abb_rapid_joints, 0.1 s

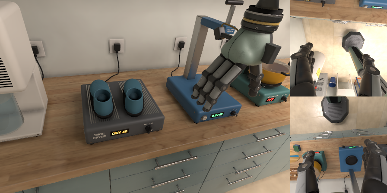R joints 133 8 -93 118 -70 39 116, 334 43 353, 0 0 -100, 0 100 0, 126, tips 0 -75 145, 23 74 147, 0 74 147, -23 74 147. L joints 19 125 -1 143 -73 35 -128, 296 385 313, 0 0 -100, 0 -100 0, 126, tips 0 76 145, 23 -74 147, 0 -74 147, -23 -74 147. Torso joints 860. Camera 48 692 525, 76 -31 -57, -32 -94 8
T_ROB_R: MoveAbsJ [133.4,8.2,-93.1,118.1,-69.8,38.8,115.8], vmax, fine, tool0;
T_ROB_R: g_MoveTo 126.1;
T_ROB_R: Set_thumb [0.0,-75.3,145.1];
T_ROB_R: Set_index [23.0,73.6,146.8];
T_ROB_R: Set_middle [0.0,73.6,146.8];
T_ROB_R: Set_ring [-23.0,73.6,146.8];
T_ROB_L: MoveAbsJ [19.0,124.8,-1.3,142.9,-72.5,34.8,-128.0], vmax, fine, tool0;
T_ROB_L: g_MoveTo 126.1;
T_ROB_L: Set_thumb [0.0,75.7,144.9];
T_ROB_L: Set_index [23.0,-74.1,146.5];
T_ROB_L: Set_middle [0.0,-74.1,146.5];
T_ROB_L: Set_ring [-23.0,-74.1,146.5];
Set_torso [860.2];

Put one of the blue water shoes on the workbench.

T_ROB_R: MoveAbsJ [133.5,8.2,-93.1,117.9,-69.9,39.0,115.6], vmax, fine, tool0;
T_ROB_L: MoveAbsJ [16.9,127.6,-3.7,139.6,-68.8,33.0,-130.6], vmax, fine, tool0;
T_ROB_L: g_MoveTo 120.1;
T_ROB_L: Set_thumb [0.0,68.7,144.9];
T_ROB_L: Set_index [23.0,-66.1,146.5];
T_ROB_L: Set_middle [0.0,-66.1,146.5];
T_ROB_L: Set_ring [-23.0,-66.1,146.5];
